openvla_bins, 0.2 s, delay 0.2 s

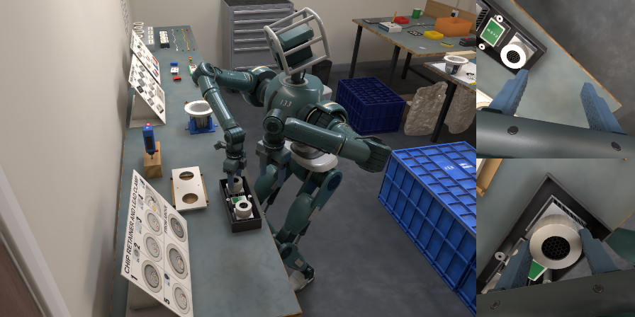R -13 89 1441, 0 82 57, 42 -51 75, 59. L 110 61 1186, 1 82 57, 67 42 -61, 67. Base. Camera 971, 0 -82 -57

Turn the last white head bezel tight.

128 128 128 128 132 131 117 128 128 128 128 128 128 156 128 128 128
